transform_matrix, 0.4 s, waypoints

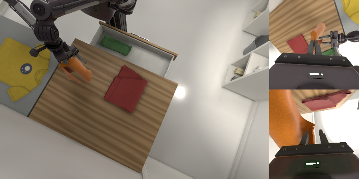R 456 77 1048, 25 93 -26, -97 26 0, 36. L 515 89 1257, 18 0 -98, -55 -83 -10, 4. Base. Camera 637 533 2011, -18 -8 -98, -42 91 0
right matrix: -0.067 -0.965 0.252 0.456 -0.253 0.261 0.932 0.077 -0.965 -0.001 -0.261 1.048; gripper: 0.036
left matrix: 0.815 -0.551 0.177 0.515 -0.560 -0.829 -0.003 0.089 0.148 -0.097 -0.984 1.257; gripper: 0.004
base: 0.000 0.000 0.000

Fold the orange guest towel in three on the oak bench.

right matrix: -0.068 -0.967 0.247 0.456 -0.249 0.256 0.934 0.076 -0.966 0.002 -0.258 1.047; gripper: 0.000
left matrix: 0.814 -0.554 0.177 0.515 -0.562 -0.827 -0.002 0.089 0.147 -0.097 -0.984 1.257; gripper: 0.000
